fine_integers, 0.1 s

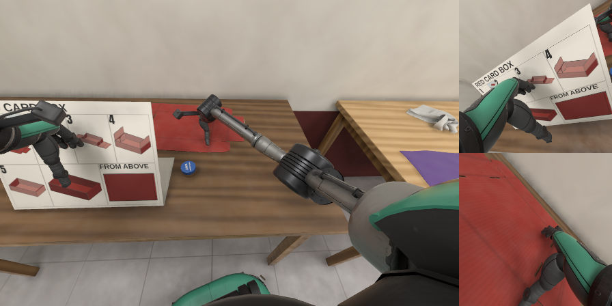R 692 -141 803, 1 -2 -100, 99 -11 1, 96, tips 15 -36 106, 21 130 107, 4 130 108, -13 131 105, -31 125 83. L 478 213 989, 0 0 -100, -100 0 0, 96, tips 15 12 123, 21 -106 124, 4 -106 125, -13 -107 122, -28 -104 102. Base. Head -20 42. Camera 127 -29 1306, 62 -25 -74, -34 -94 4
69180,-14101,80300,23286,20748,-47,9600,1539,-3630,10611,2087,12989,10745,388,13028,10798,-1264,13110,10453,-3065,12497,8340,47817,21317,98898,22207,-22216,12,9600,1510,1201,12308,2107,-10567,12423,401,-10620,12530,-1250,-10690,12154,-2811,-10443,10218,0,0,0,-3493,7337

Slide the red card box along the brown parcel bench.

69205,-14089,79956,23282,20749,-40,9600,1509,-3654,10599,2087,12985,10755,398,12968,10864,-1260,13127,10442,-3064,12463,8394,47841,21368,98858,22203,-22210,15,9600,1510,1201,12308,2107,-10567,12423,401,-10620,12530,-1250,-10690,12154,-2811,-10443,10218,3,8,1,-3498,7340
